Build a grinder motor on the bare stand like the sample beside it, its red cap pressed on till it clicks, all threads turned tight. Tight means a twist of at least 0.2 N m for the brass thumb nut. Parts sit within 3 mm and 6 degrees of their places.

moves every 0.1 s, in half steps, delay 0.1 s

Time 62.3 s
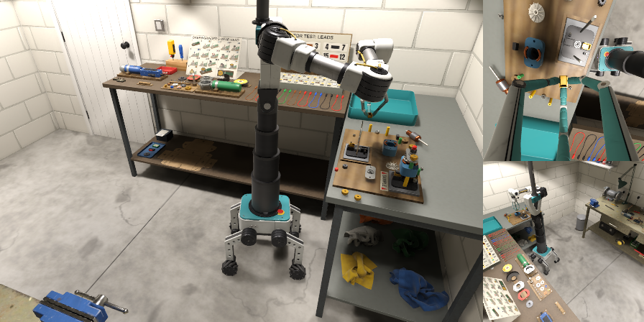C533 R646654585501600500432501574014t500485699i512508699m490506698e605590503

R487492454501610509500
R487498454500610507500
R487498454498610508500
R485500455498610508500
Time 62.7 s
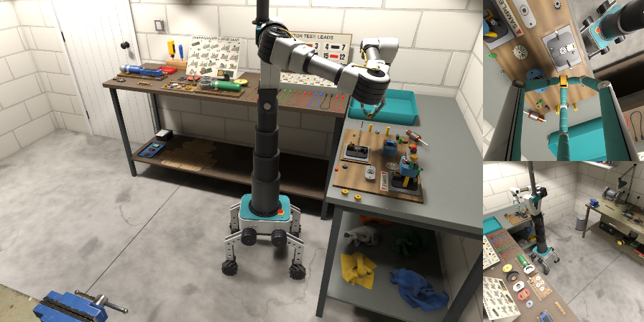C533 R644654576497600501491499600014t500485699i512508699m490506698e600590497

R485498455498610508500t500509497i488490495m508496497
R485502455495608508500t500510497i487489495m509495497
R486516457494606509500
R488536460494598509500t500508497i489491495m507497497
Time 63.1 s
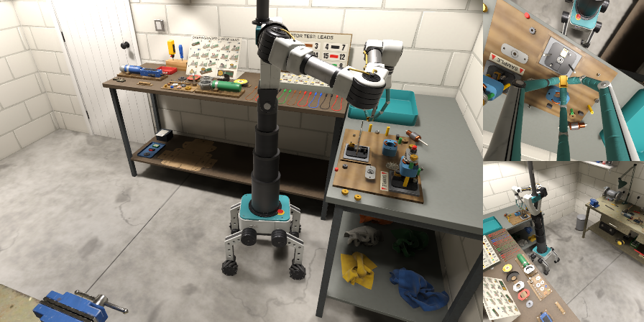C533 R642654568493600503552501585014t500485699i512508699m490506698e595592492

R490568471495574508500t500509497i488490495m509496497
R492596481498546504500t500506498i491492496m505498498e471538488
R496614493498522501500e476546496
R497616499i491491496e482544502
